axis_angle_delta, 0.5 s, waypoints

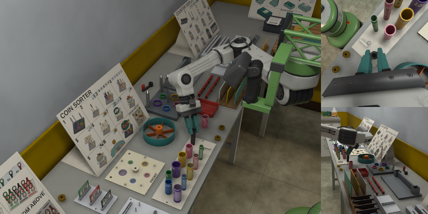R 668 105 84, -39 31 -86, 63 78 0, 19. Base. Camera 274 1164 1098, 36 -70 -62, -89 -45 -1

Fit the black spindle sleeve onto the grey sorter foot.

position: 0.9 -0.7 4.4; rotation: 0.00 -0.05 -1.00 1.0; gripper: 0.9
base: 0.0 0.0 0.0
